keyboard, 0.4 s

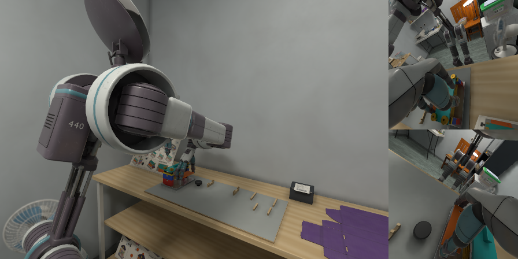R -29 466 1212, 0 100 0, -56 0 -83, 119, tips 22 -14 151, 30 133 152, 6 132 154. L -165 349 1313, 0 100 1, 6 -1 100, 12, tips 22 -35 153, 23 -81 155, 9 -54 92. Camera 550, 1 14 99, 100 -4 0

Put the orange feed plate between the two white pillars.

R> a5 f1 w3 i1 q1 x9 thumb 0 -1 0 index -1 -1 1 middle 0 -1 0 L> a1 x1
